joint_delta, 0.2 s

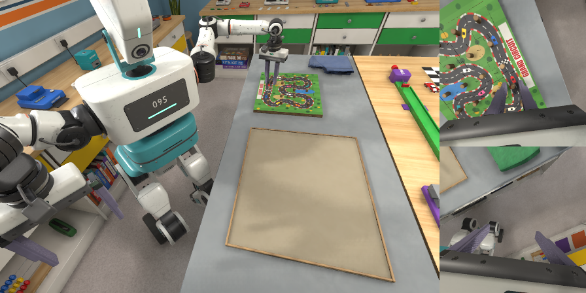R joints -7 126 27 116 130 -89 36, 341 -319 195, 0 0 -100, 0 -100 0, 128. L joints 82 139 -84 103 -84 89 -110, 63 651 30, 0 0 -100, -96 -28 0, 32. Torso joints 195. Base. Camera 693 -212 628, -56 43 -71, 67 74 -8

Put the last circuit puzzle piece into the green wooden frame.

R501501501498502498499500 L497500531496509529500500 T498 B500500500
